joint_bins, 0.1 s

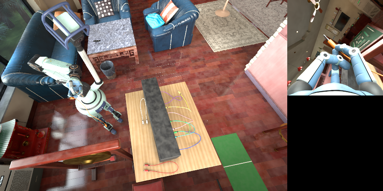R joints -15 -46 138 -107 57 -76, 303 -134 635, 75 -64 16, 12 -10 -99, 14, tips 0 28 102, 7 4 146, -7 5 146. Torso joints 304. Base. Camera 916 -204 1254, -34 39 -86, 84 53 -9

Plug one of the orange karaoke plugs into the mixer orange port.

124 127 128 129 132 126 32 128 128 128 128 128 128 128 128 128 128 125 130 126
